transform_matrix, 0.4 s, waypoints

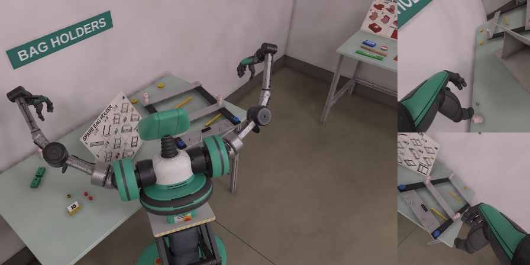R 474 -520 358, 0 0 -100, 83 56 1, 45, tips 15 17 124, 21 76 125, 4 76 125, -13 77 122, -28 79 109. L 569 515 305, 0 1 -100, -88 47 0, 54, tips 15 -12 124, 24 -81 125, 6 -81 125, -10 -40 66, -21 -39 59. Base. Camera -914 182 1361, 71 -22 -67, -31 -95 -2
right matrix: -0.565 0.825 0.004 0.474 0.825 0.565 0.005 -0.520 0.002 0.006 -1.000 0.358; gripper: 0.045; thumb: 0.015 0.017 0.124; index: 0.021 0.076 0.125; middle: 0.004 0.076 0.125; ring: -0.013 0.077 0.122; little: -0.028 0.079 0.109
left matrix: -0.475 -0.880 0.000 0.569 -0.880 0.475 0.006 0.515 -0.006 0.003 -1.000 0.305; gripper: 0.054; thumb: 0.015 -0.012 0.124; index: 0.024 -0.081 0.125; middle: 0.006 -0.081 0.125; ring: -0.010 -0.040 0.066; little: -0.021 -0.039 0.059
base: 0.000 0.000 0.000

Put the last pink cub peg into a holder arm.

right matrix: -0.565 0.825 0.003 0.475 0.825 0.565 0.006 -0.521 0.003 0.006 -1.000 0.356
left matrix: -0.475 -0.880 -0.001 0.570 -0.880 0.475 0.008 0.514 -0.007 0.004 -1.000 0.305
base: -0.023 0.045 0.000
